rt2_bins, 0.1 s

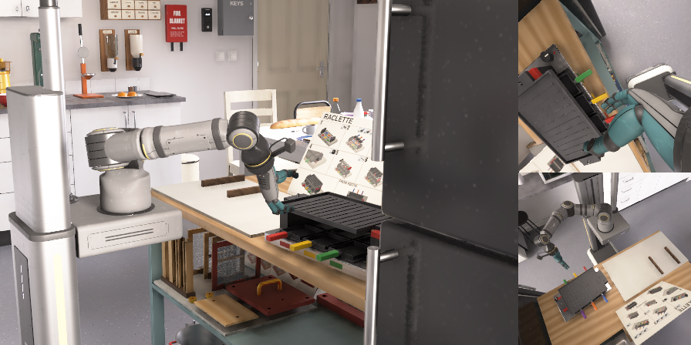R 277 -428 1043, 92 25 -29, -28 -5 -96, 61, tips 12 2 104, 20 76 105, 5 76 105. Base. Camera -589 -1575 1409, 55 81 -22, 83 -56 0

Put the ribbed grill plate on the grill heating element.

0 128 128 127 128 128 128 60 128 128 128 128 128 128 128 128 128 128 128 128
